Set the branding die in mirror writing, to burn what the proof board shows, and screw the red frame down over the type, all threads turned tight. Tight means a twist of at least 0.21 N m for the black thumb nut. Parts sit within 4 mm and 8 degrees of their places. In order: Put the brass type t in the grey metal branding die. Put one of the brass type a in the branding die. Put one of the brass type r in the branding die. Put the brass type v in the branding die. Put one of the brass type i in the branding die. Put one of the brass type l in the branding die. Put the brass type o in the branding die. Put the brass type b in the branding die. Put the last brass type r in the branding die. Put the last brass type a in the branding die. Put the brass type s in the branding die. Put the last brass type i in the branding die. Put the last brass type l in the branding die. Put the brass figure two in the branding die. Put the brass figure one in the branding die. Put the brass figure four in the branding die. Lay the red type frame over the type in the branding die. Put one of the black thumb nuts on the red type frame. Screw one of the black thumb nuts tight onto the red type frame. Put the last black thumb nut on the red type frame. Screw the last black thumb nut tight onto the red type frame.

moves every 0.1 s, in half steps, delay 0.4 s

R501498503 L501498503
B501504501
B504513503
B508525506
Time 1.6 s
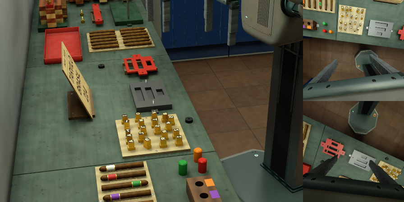C528 R502667707500600500543500410128e488600791 L552651633500600500457500590128e614603578

B511537509
B514548511
B516556513
B518560514
R504498502 B518561515
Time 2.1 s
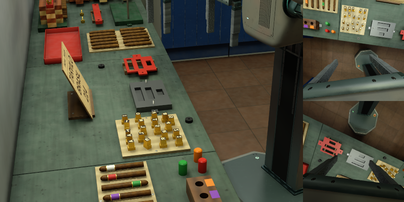C528 R503667700500600499544499410128e488600784 L553650626500600499456501590128e616603573

B517560515
B516556514
B514548512
B512539509
L500496509 B508527507
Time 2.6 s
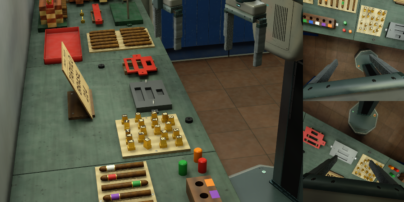C528 R511667660500600500548500412128e491600747 L565651589500600500452500588128e629603542

B505515504
hold
hold
hold
hold
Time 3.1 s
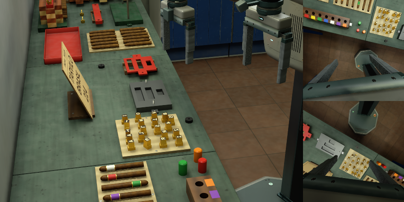C528 R518667633500600501551501414128e495600718 L574651564500600501449499586128e641602518

hold
hold
hold
hold
hold
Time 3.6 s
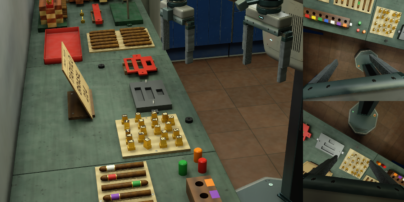C528 R517667634500600500551500414128e495600716 L574651565500600500449500586128e641603517

R496506495500494500460
R490514485500488500460
R478534468500476500460
R465550450500464500471
R451570431500450500500
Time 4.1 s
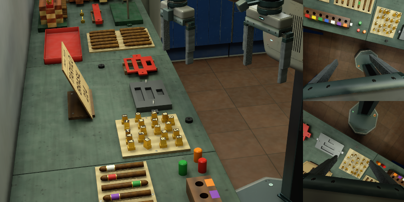C528 R517667634500600500551500414128e495600716 L574651565500600500449500586128e642603517

R440584416500438500500
R436594407499430502500e491574414
R432598405499428502500e497574412
R438590413497434501500e501570417
R445578424497442501500e504562428
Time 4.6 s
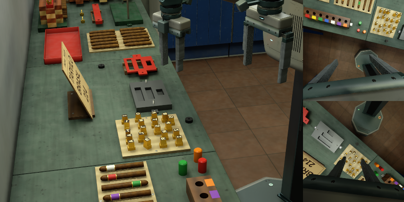C528 R511675625501600501568500427060e493606709 L574651565500600500449500586128e642603517

R458558442497456501500
R471542460498468504500
R484534478
R491530491
R498524499
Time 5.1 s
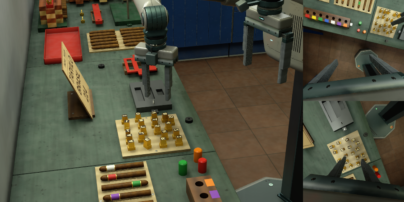C528 R500693607501600501593499463060e493620693 L574651564500600500449500586128e642603517

hold
hold
hold
hold
hold
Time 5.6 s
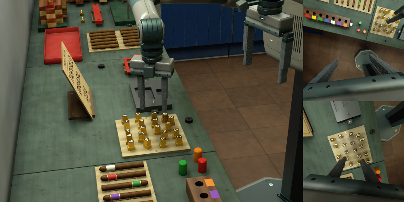C528 R497700603500600501596500473060e493625688 L574651565500600500449500586128e642603517

hold
R500496504
R502496505
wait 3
R503524538498484499466
R504550570500468500500
R506574600500454500500
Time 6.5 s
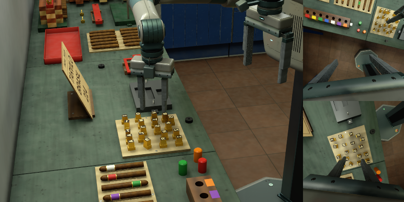C528 R497700604500600500596500473060e493626688 L574651564500600500449500586128e642603517

R506578608500450500500
R507566581501462498500
R504546548
hold
R502510505500498500500
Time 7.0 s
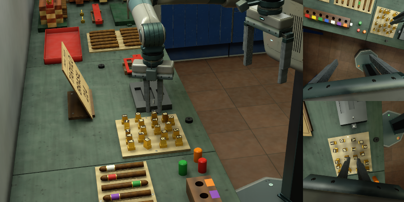C528 R497707613499600500599501489026e491629696 L574651564500600500449500586128e642603517

hold
hold
hold
R502510501
R502522501
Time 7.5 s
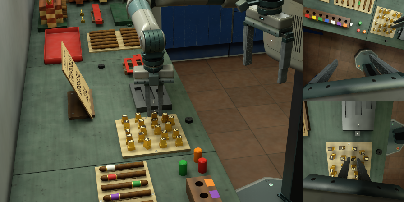C528 R497715621500600501600500502026e489634705 L574651564500600500449500586128e642603517

R502532501
R500534500
R499528502
R501520503
R501512503
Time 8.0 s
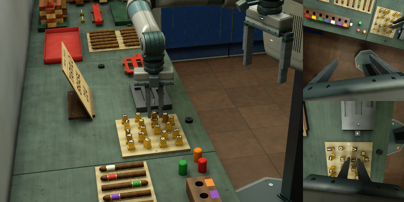C528 R498717621500600500600500502026e489635705 L574651565500600500449500586128e642603517

hold
hold
R502498501500500500474
hold
hold
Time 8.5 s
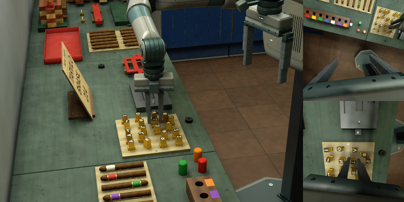C528 R497722621500600500600500502026e489638704 L574651565500600500449500586128e642603517

hold
R501498503
hold
hold
R501482503
R501464503e501474498
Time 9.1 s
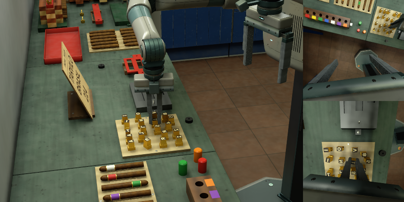C528 R497722621500600501600500502017e489639704 L574651565500600500449500586128e642603517

R502446501
R503438504
R500446509500510500500
R497458519500522500500
R492472536500546500500
R488480557500570500500
R484484577500598500500
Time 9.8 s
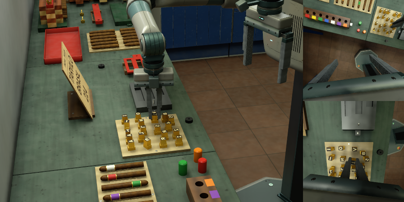C528 R497716621500600500600500502017e489634704 L574651565500600500449500586128e642603517

R480488593500618500500
R477490603500632500500e500492598
R477492608500638500500e505488602
R477492608500640500500
R477494608500642500500
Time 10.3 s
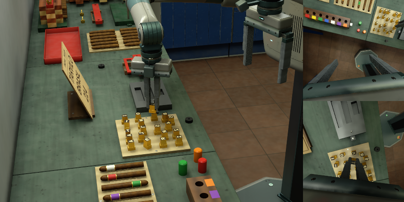C528 R495710628500600500595500469017e488631712 L574651564500600500449500586128e642603517

R477496608500642500500
R476498609500642500500e520502603
R476500609501642498500e524502601
R476500609500642500500e528502601
R477502608500642500500e531504596
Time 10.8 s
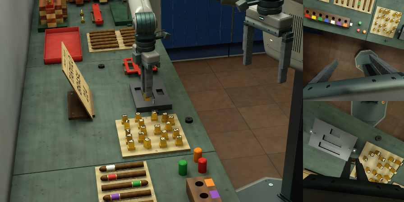C528 R490709648500600500534500406017e489629733 L574651565500600500449500586128e642603517

R479504604500638500500e534508595
R481504596500628500500e533510583
R483508584500612500500e530510568
R487510563502586501500
R490514544502560501500
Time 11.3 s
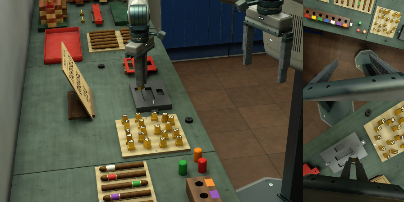C528 R485709669500600500442500418017e494629753 L574651565500600500449500586128e642603517

R496520525
R500526513500516500500
R502524505
R501520503
R502512501
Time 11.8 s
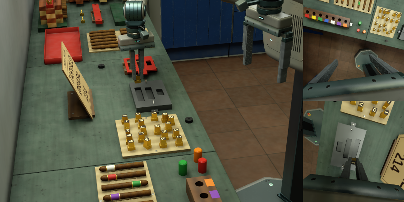C528 R481711685500600500403500476017e499631767 L574651565500600500449500586128e642603517

R503508499
R503502499
hold
hold
hold
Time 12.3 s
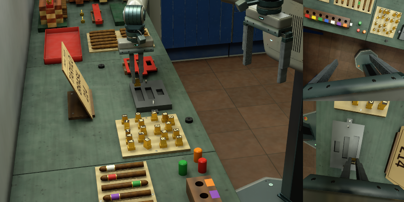C528 R481716686500600500401500483017e499633768 L574651565500600500449500586128e642603517

hold
R503498499
hold
R504498497
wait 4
R503502504
R502508508
